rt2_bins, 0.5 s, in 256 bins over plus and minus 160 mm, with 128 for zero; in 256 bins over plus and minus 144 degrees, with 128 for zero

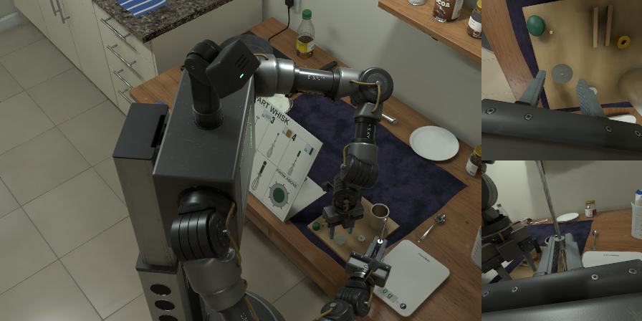R 493 37 159, 36 93 -2, 93 -36 -1, 13. L 390 140 53, 0 0 -100, 91 42 0, 50. Base. Camera 282 -963 1570, -11 66 -74, 99 13 -4

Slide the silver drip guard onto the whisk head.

0 128 128 128 128 128 128 255 129 128 118 128 128 128 139 128 128 128
